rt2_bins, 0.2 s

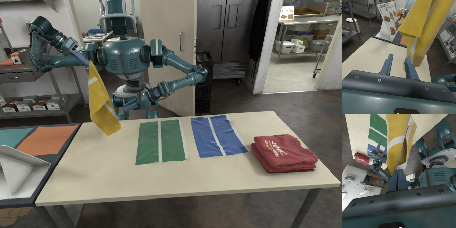R 440 -98 1272, -23 56 -79, -68 -68 -28, 2. L 488 57 1050, 13 -92 -37, -99 -14 0, 32. Base. Camera 1327 273 1524, -85 0 -53, 3 100 -5

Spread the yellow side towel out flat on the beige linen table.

0 128 128 128 128 128 128 255 110 122 143 131 126 156 185 128 128 128
